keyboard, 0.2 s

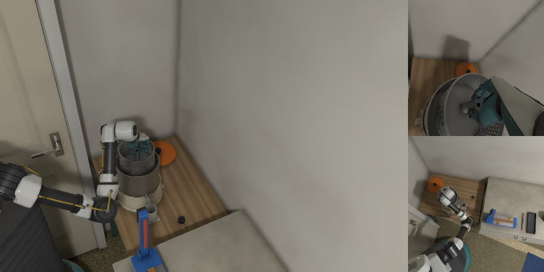R -220 1084 1074, 0 100 -9, 27 9 96, 18, tips 17 30 124, 21 62 126, 4 64 126, -12 57 122, -28 59 110. Base. Camera 1390, 5 67 74, 100 -8 0

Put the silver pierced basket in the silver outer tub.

> a1 f9 i1 e1 l1 x14
